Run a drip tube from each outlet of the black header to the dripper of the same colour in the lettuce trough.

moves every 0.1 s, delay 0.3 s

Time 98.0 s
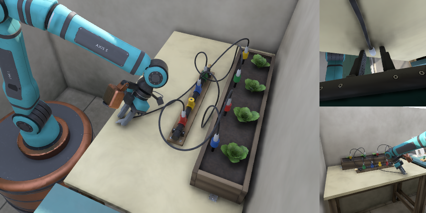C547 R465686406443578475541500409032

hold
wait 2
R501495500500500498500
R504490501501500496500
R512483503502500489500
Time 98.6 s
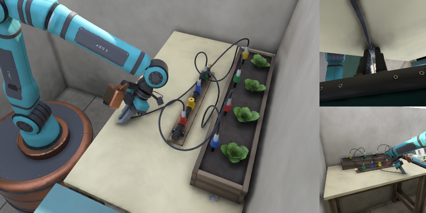C547 R464687406443578475541500409012

R522478506504501482500
R534475510506502474500
R543476512508503469500
R550477513509503465500
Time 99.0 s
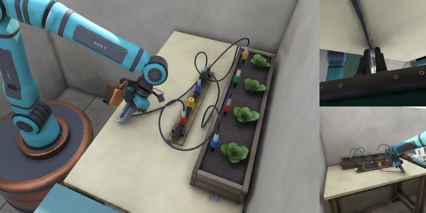C547 R467684407448582476540499409012

R552478513509503464500
R554479512510504464500
R555479512510504464500
R556479511511504464500
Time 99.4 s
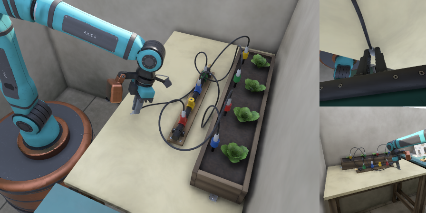C547 R483676411482597486536493407012

R557478510511504464500
R556477509512503464500
R556477508512503464500
R555478507513503464500
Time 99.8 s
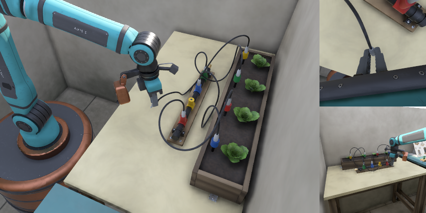C547 R499670414516599496529491405012

R553480506513503464500
R547485504513503467500
R539490502511503470500
R528497501508503478500
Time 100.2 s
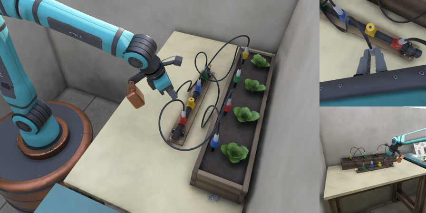C547 R517663417552585508524494403012

R518500501505502485500
hold
hold
hold
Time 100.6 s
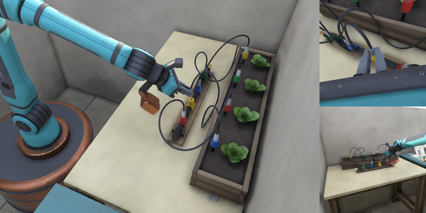C547 R530661418576564515520499402012

hold
hold
R500504503
R499508505
R499511505
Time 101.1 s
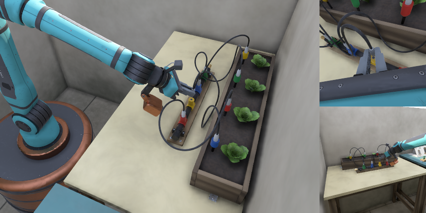C547 R531661418579560515519500402012

R499511504
R499510502
R500509501
R499509500
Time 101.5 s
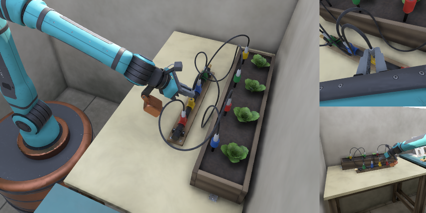C547 R531664419579560515519499402012

R499510500
R500513500500500501500
R500516500500500503500
R501517500500500504500
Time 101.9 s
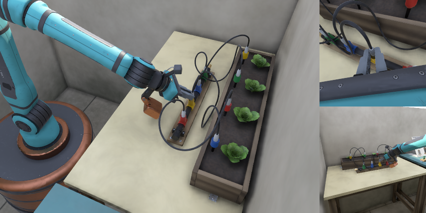C547 R531667420579560515519500402012

R501517500
R501514501499500504500
hold
hold
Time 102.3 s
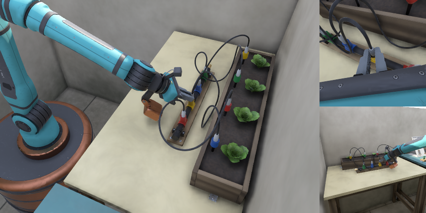C547 R531669420579560515519500402012

hold
hold
R500508500500500502500
R500502500500500501500
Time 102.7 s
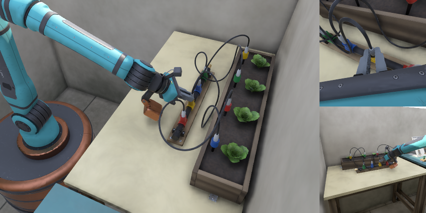C547 R531669420579560515519500402012

R500499500
R500496500500500500500
hold
hold
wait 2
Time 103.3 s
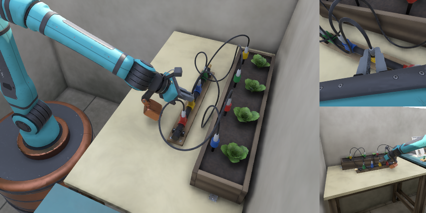C547 R531669420578560516519500402012

R499498500500500500500
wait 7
R499499500500500500520
hold
hold
hold
R498498500
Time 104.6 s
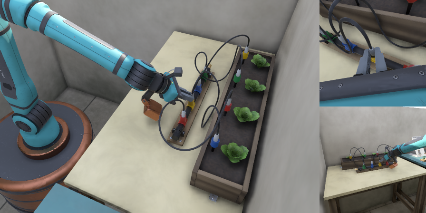C547 R531669420578561516519501402020

R493494500
R485488499499500501500
R471480501498500504500
R457473503498500508508
R446465507497500512500
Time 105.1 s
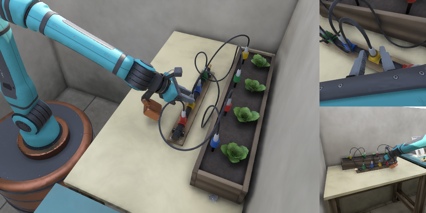C547 R531669419578561516519501402032

R440461509497501515510
R439459510497501517500
R440460510497501517511
R447464509497500516500
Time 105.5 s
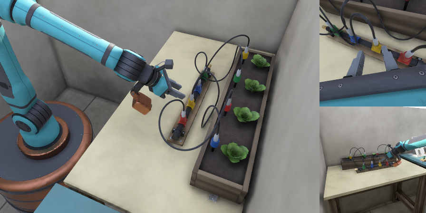C547 R519661420574566515520500402040

R456470507497500514510
R468478505497500511500
R479485504498500507500
R488491503
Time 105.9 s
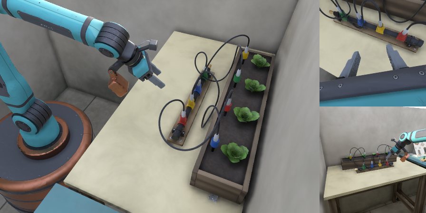C547 R500649424561579512519500402061

hold
hold
hold
hold
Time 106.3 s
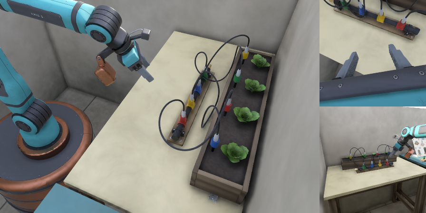C547 R492643425553584510519499402071

hold
hold
hold
hold
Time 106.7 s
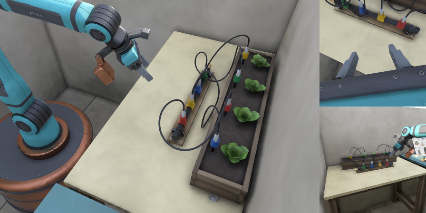C547 R492643425552585510519500402071

hold
hold
hold
hold
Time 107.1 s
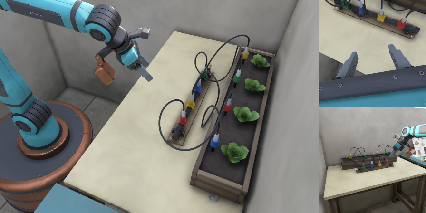C547 R492643425552585510519500402071

done
